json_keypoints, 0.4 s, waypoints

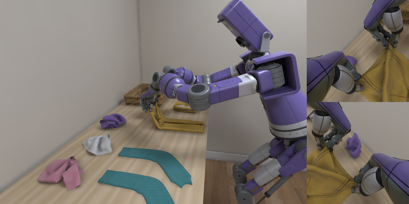R 662 -67 922, -3 -1 -100, 94 34 -3, 0, tips 15 37 125, 23 50 126, 3 52 126, -13 47 121. L 660 67 921, -3 1 -100, -94 34 3, 0, tips 15 -38 125, 21 -51 126, 5 -50 126, -13 -48 121. Base. Camera 308 1155 1333, 27 -91 -30, -96 -28 -3
{"right": {"points": [664.9, -66.1, 1042.1, 652.3, -70.7, 922.4, 671.1, -63.8, 921.9], "thumb": [15.3, 37.4, 125.4], "index": [22.8, 50.0, 125.5], "middle": [3.3, 51.6, 126.0], "ring": [-12.5, 46.8, 121.3]}, "left": {"points": [663.9, 65.2, 1040.7, 651.1, 70.2, 921.1, 669.9, 63.4, 920.5], "thumb": [14.6, -38.0, 125.4], "index": [21.3, -51.5, 126.0], "middle": [4.5, -50.4, 125.8], "ring": [-12.9, -47.5, 121.4]}, "base": [0.0, 0.0, 0.000]}

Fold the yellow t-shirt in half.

{"right": {"points": [611.3, -66.5, 1068.1, 598.2, -71.2, 948.5, 616.9, -64.3, 947.9], "thumb": [16.8, 60.1, 116.6], "index": [19.9, 37.3, 120.8], "middle": [4.2, 44.9, 122.5], "ring": [-12.6, 46.9, 121.4]}, "left": {"points": [611.2, 65.5, 1067.4, 597.9, 70.7, 947.8, 616.7, 63.9, 947.1], "thumb": [16.5, -58.9, 117.5], "index": [20.3, -38.5, 121.1], "middle": [4.2, -45.4, 123.1], "ring": [-12.9, -47.3, 121.3]}, "base": [0.1, 0.0, 0.000]}
